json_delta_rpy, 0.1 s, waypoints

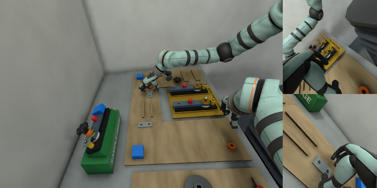R 552 -347 19, 0 -6 -100, 100 -2 0, 27, tips 13 12 92, 13 65 91, 6 37 62. L 291 -55 98, -1 0 -100, 1 100 0, 30, tips 13 -10 91, 13 -69 91, 5 -36 62. Base. Camera 528 300 501, 8 -79 -60, -99 -2 -11

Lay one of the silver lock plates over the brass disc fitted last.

{"right": {"position": {"x": 0.2, "y": 0.1, "z": -1.7}, "grip": 0.30, "thumb": {"thumb_x": 0.0, "thumb_y": 1.0, "thumb_z": -2.0}, "index": {"index_x": -0.1, "index_y": -1.6, "index_z": 0.2}, "middle": {"middle_x": 0.0, "middle_y": 0.0, "middle_z": 0.1}}, "left": {"position": {"x": 0.0, "y": -0.3, "z": 0.0}, "thumb": {"thumb_x": -0.1, "thumb_y": 0.2, "thumb_z": 0.0}, "index": {"index_x": -0.1, "index_y": -0.1, "index_z": 0.0}, "middle": {"middle_x": 0.0, "middle_y": -0.7, "middle_z": -1.6}}, "base": {"forward": -0.1, "left": -0.1, "turn_left": 0.0}}
